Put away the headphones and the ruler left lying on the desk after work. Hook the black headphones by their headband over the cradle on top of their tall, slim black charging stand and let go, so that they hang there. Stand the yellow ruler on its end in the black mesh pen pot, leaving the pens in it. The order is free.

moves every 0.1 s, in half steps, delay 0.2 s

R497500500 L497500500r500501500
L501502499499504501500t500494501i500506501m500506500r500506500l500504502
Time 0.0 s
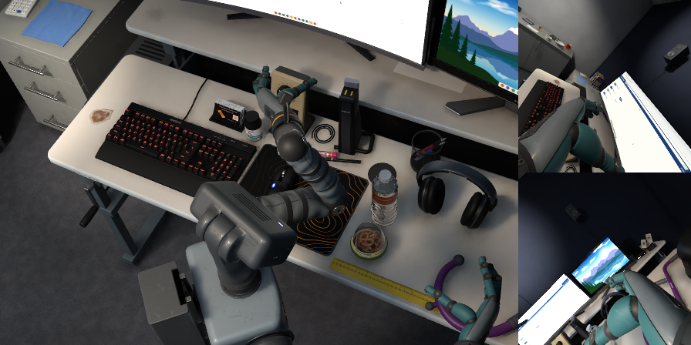C555 R557827404460508591591492541096t515488623i521606624m504606625r487607622l472604602e512872326 L480807523544520587590492457096t515512623i521394624m504394625r487393622l472396602e498860473

L510508496498508504500t500489501i500511501m500512500r500512500l500509504
R497498500 L523516495500514508500t500488501i500512501m500512500r500512500
L537524493498522513500t500487500i500512500m500512500r500512500
L544530491495528515500t500488500i500511500m500512500r500512500l501505503
L547532489495532518500t500488500i500511500m500512500r500512500l501510503
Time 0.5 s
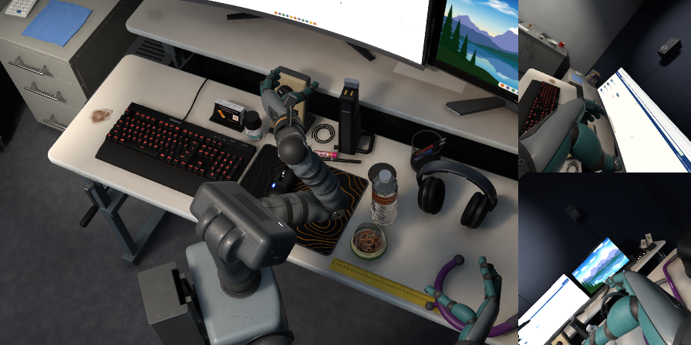C555 R557827404460508591591492541096t515488623i521606624m504606625r487607622l472604602e512872325 L485810521552524582585497447075t515498624i521409626m504408625r488408622l472404606e497863470

L548532490495532518500t500499500i500501500m500503500r500505500l500510503
L550532492497532517500t500488500i500505500m500502500r500504500l500509501
L551532490497532517500t500499500i500503500m500503500l500503500e489524486
L550532489495532518500t500497500i500505500m500505500r500504500l500504500
L550532492495532518500t500497500m500501500
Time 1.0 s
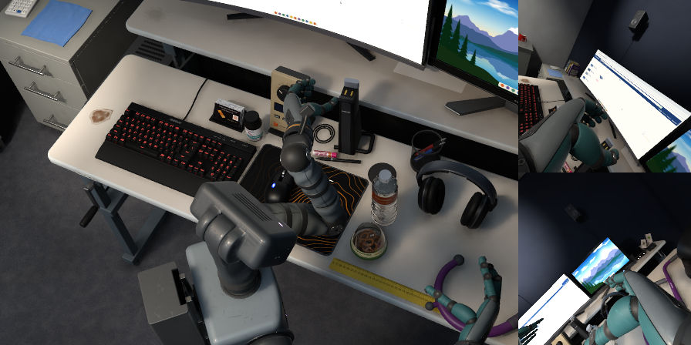C555 R557827404460508591591492541096t515488623i521606624m504606625r487607622l472604602e512872325 L501820518569537562565507424051t515484625i521419626m504418625r488419622l473417609e496869465

L551532490497532517500t501481497i500509499m500504499e486518497
L551532490497532517500t500499500i500501500m500502500e486518500
L551532490495532518500e489514502
L553532492495532518500e490512504
L553532492497532517500e492510500
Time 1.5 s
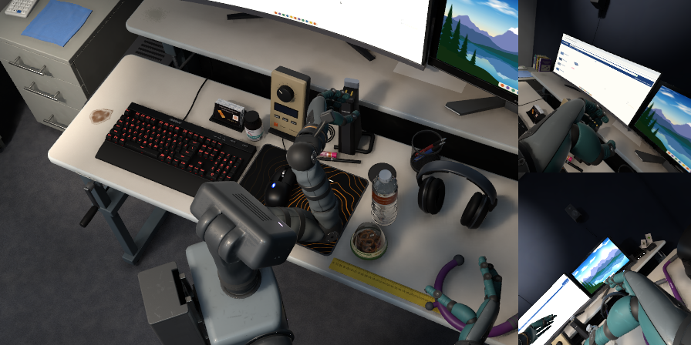C555 R557827404460508591591492541096t515488623i521606624m504606625r487607622l472604602e512872325 L516830514577552538537513408043t515480624i521423626m504422625r488422622l472419609e493874463

L553532492497532517500e496506496
L553532492495530518500
L553532492495530518500
L554530490495532515500
L554530490495532515500
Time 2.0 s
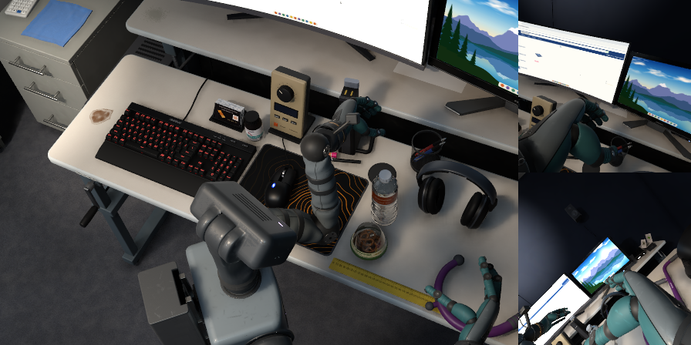C555 R557827404460508591591492541096t515488623i521606624m504606625r487607622l472604602e512872325 L532840510574567512505512401047t515484625i521422626m504422625r488422622l472419609e492875463

L554532490497532517500
L554532490497532517500
L554532490497530517500e496494525
L556532489497530517500e487496542
L557536490497530517500e487492545
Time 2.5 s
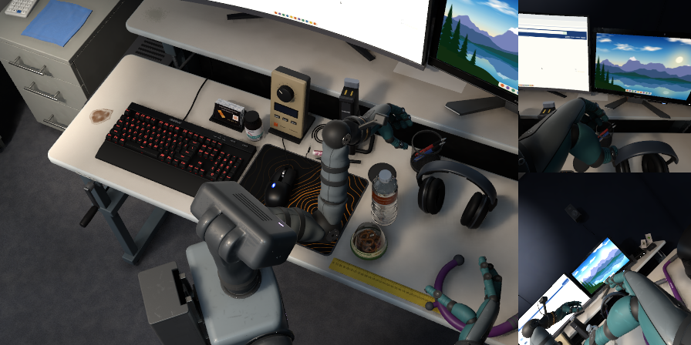C555 R557827404460508591591492541096t515488623i521606624m504606625r487607622l472604602e512872325 L547849506562578488473507404047t515484625i521422626m504422625r488422622l472419609e493873465

L553540489497526514500e485496539
L546544487498518510500e481504532
L534542487498510504500e478510523
L523538489e478514515
L513526493e486510508
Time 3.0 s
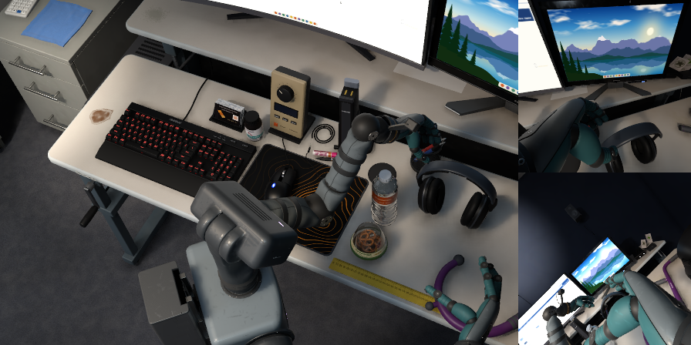C555 R557827404460508591591492541096t515488623i521606624m504606625r487607622l472604602e512872325 L561861502548584474453500412047t515484625i521422626m504422625r488422622l472419609e488873475

Le494504503
hold
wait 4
L496498501
hold
hold
